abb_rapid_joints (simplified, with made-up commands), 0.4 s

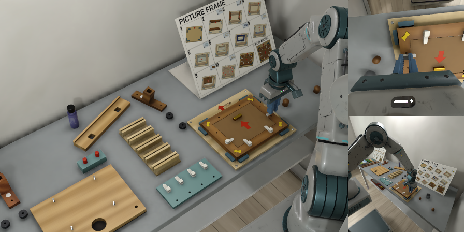R joints 45 46 16 103 -21 34 -17, 488 -281 63, 0 0 -100, -2 100 0, 11. Torso joints 516. Base. Camera -223 643 1224, 55 -40 -73, -58 -81 0
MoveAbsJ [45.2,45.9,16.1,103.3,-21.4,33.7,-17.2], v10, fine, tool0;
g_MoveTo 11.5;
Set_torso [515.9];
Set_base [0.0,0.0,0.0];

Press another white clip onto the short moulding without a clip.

MoveAbsJ [44.7,47.3,15.3,103.3,-21.8,32.2,-16.8], v40, fine, tool0;
g_MoveTo 0.5;
Set_base [-0.1,0.0,0.0];
